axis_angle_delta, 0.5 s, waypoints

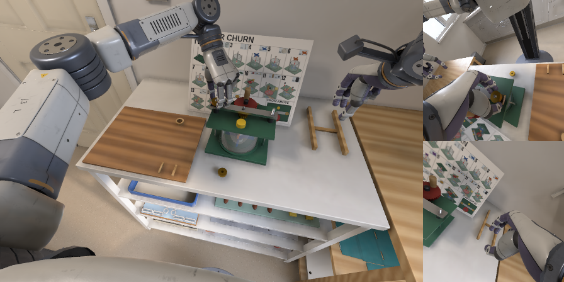R 532 -224 232, 0 0 -100, 100 -8 0, 36, tips 15 22 124, 23 72 126, 6 72 125, -10 41 66, -21 39 59. L 567 91 178, 0 1 -100, 74 67 0, 29, tips 16 -25 124, 24 -68 125, 6 -69 125, -10 -43 56, -22 -41 51. Base. Head 12 51. Camera 125 14 531, 62 13 -77, 21 -98 0

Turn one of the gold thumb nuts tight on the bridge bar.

right position: -0.1 0.1 0.1; rotation: -0.95 -0.30 0.07 0.1; gripper: 3.6; thumb: 0.0 0.0 0.0; index: 0.0 0.0 0.0; middle: 0.0 0.0 0.0; ring: 0.0 0.0 0.0; little: 0.0 0.0 -0.1
left position: -0.1 0.2 0.0; rotation: 0.00 -0.01 1.00 63.2; gripper: 3.0; thumb: 0.0 0.1 0.0; index: 0.0 -0.1 0.0; middle: 0.0 0.0 0.0; ring: 0.0 0.0 0.4; little: 0.1 0.3 0.3
base: 0.0 0.0 0.0
